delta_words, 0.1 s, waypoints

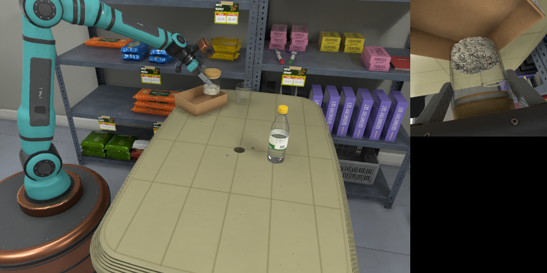R 23 554 1415, 71 71 -5, 7 0 100, 83. Camera 1405, 0 53 85, 100 0 0

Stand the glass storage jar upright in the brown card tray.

R left 1 down 20 tipaway 0 close 9
